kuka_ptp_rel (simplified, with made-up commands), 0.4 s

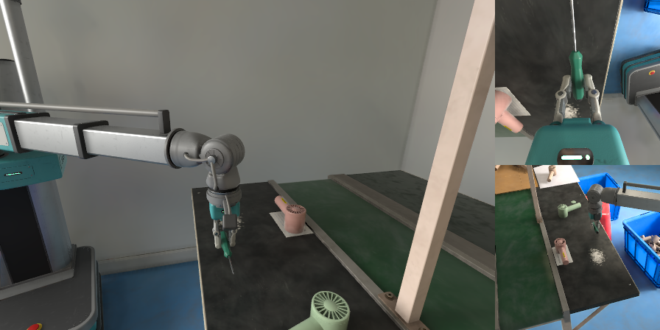R joints -38 203 207 0 -90 56, 749 552 794, 0 0 -100, -30 -95 0, 17. Torso joints 490. Camera 1156 355 1112, -81 50 -31, 52 85 1

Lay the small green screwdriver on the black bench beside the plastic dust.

PTP_REL {A1 -3.05, A2 -7.8, A3 -7.9, A4 -0.01, A5 0.00, A6 3.05}
GRIP(6.9)
